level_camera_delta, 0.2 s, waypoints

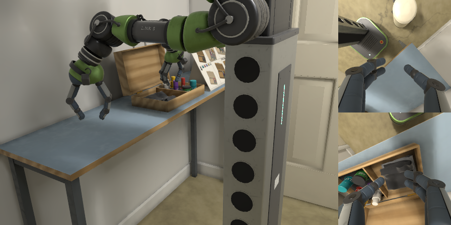R -3 321 1352, -13 98 17, -77 1 -64, 42, tips 0 -31 146, 12 29 146, -12 29 147. L -228 281 822, 0 100 1, -99 0 -12, 40, tips 0 29 146, 12 -28 147, -12 -27 147. Base. Camera 443, -1 33 94, 100 4 0

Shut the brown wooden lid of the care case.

R480470530497544535500t500500500i500500500m500500500 L500499501500500501499t500499500i500499500m500500500 B500500500
